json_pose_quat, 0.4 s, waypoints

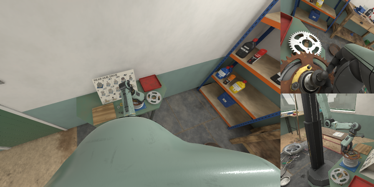R 545 -111 145, 3 8 -100, -35 -93 -9, 5, tips 22 39 129, 24 74 131, 8 53 90, -14 49 79. Base. Head -14 58. Camera 97 -17 993, 52 -13 -84, -24 -97 0
{"arm": {"position": [0.545, -0.111, 0.145], "rotation": [0.044, -0.983, 0.177, -0.007], "gripper": 0.005, "thumb": [0.022, 0.039, 0.129], "index": [0.024, 0.074, 0.131], "middle": [0.008, 0.053, 0.090], "ring": [-0.014, 0.049, 0.079]}, "base": [0.000, 0.000, 0.000], "head": [-0.243, 1.006]}

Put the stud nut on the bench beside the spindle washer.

{"arm": {"rotation": [0.044, -0.984, 0.172, -0.006], "gripper": 0.000, "thumb": [0.022, 0.044, 0.129], "index": [0.024, 0.069, 0.131], "ring": [-0.014, 0.049, 0.080]}}
